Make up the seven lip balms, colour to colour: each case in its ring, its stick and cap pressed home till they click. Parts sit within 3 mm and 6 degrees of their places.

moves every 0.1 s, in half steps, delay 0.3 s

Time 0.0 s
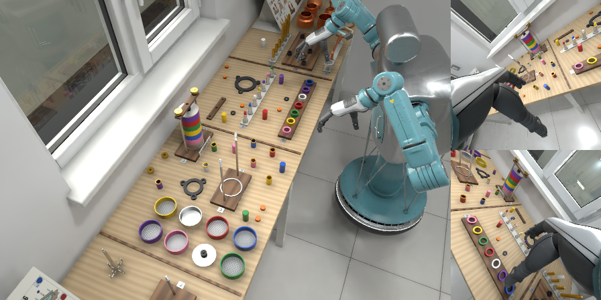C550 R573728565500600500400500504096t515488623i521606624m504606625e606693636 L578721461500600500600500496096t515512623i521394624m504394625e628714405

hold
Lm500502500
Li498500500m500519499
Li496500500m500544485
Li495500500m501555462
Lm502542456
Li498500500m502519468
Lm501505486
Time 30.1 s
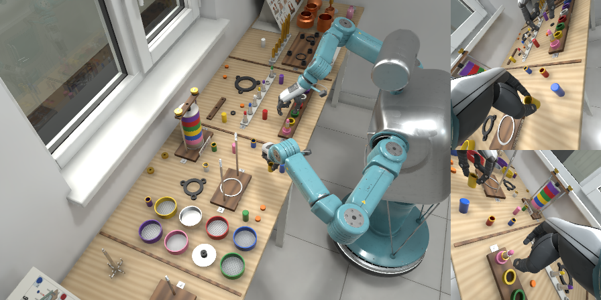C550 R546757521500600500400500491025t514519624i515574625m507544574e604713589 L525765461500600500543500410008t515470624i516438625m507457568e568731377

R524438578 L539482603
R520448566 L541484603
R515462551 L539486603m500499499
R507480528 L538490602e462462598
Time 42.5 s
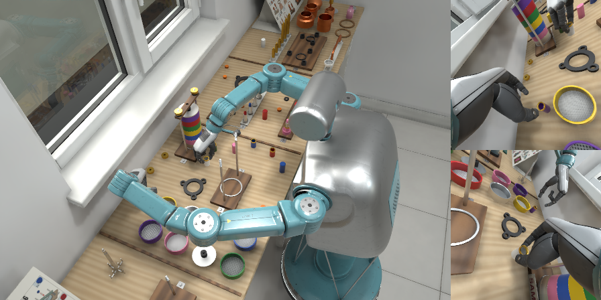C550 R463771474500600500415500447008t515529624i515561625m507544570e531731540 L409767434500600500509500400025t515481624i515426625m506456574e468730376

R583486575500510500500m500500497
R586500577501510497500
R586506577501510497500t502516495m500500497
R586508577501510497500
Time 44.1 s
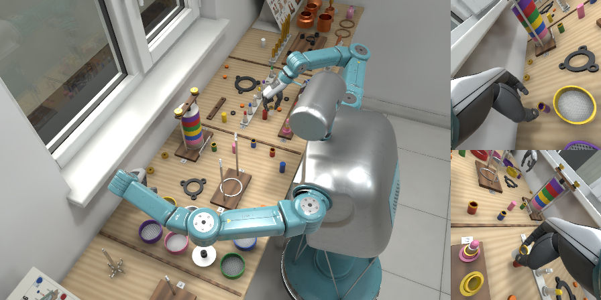C550 R532766536499600500403499474009t515530624i515561625m507545562e618733568 L409767435500600500509500400025t515481624i515426625m506456574e468730376

R584508576500510500500
R585508578501510497500
R583508575501510497500e548516449
R570506563501510497500
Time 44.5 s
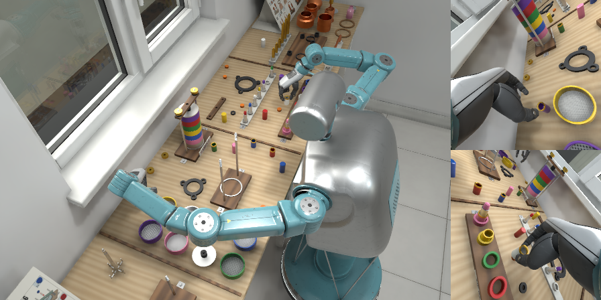C550 R550768552499600500402499482009t515530624i515561625m507545562e641736555 L409767434500600500509500400025t515481624i515426625m506456574e468730376

R553506547502510499500
R529502526
hold
hold
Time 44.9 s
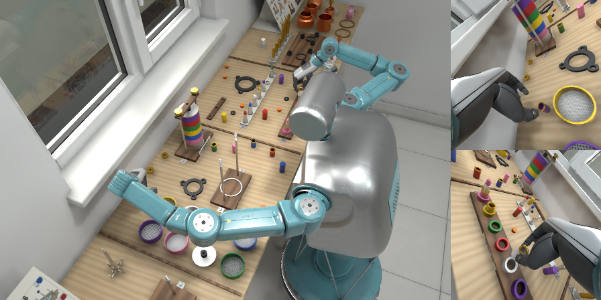C550 R566769566500600500401500489009t515530624i515561625m507545562e652739544 L409767435500600500509500400025t515481624i515426625m506456574e468730376

hold
R497512499499502498500
R497524499
R497526499499500498500
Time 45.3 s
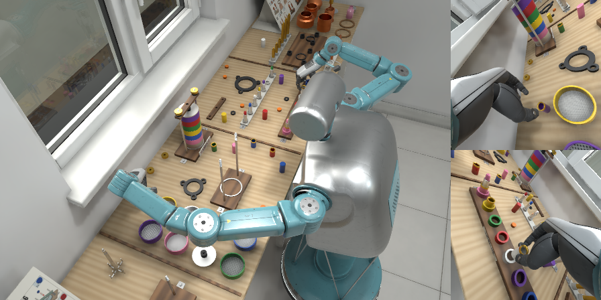C550 R569769568500600501400500490009t515530624i515561625m507545562e654740542 L409767434500600500509500400025t515481624i515426625m506456574e468730376

R500522500
R500522500
R500520500
R500516500
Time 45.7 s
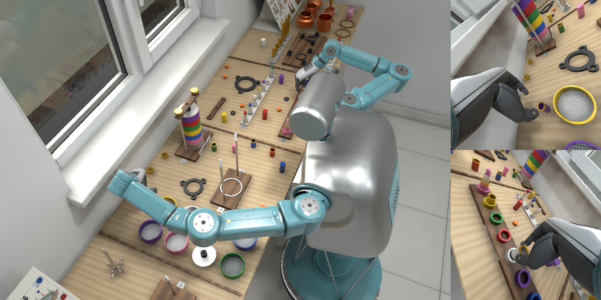C550 R568774568501600500400501491009t515530624i515561625m507545562e654739542 L409767434500600500509500400025t515481624i515426625m506456574e468730376

R500510500
R500504500
R500502500
hold
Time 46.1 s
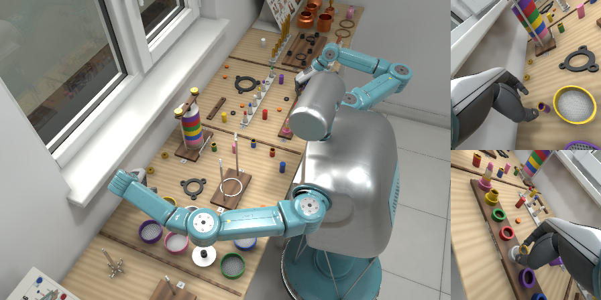C550 R568778568501600500400501491009t515530624i515561625m507545562e654739541 L409767435500600500509500400025t515481624i515426625m506456574e468730376

hold
Rt502512497i502489497 L502528499t500497500i500502500
R500498500t501504499i501496499 L502554499501500502500
Rt500499500i500501500 L500564500t500493499i500506499m500500499e502526486
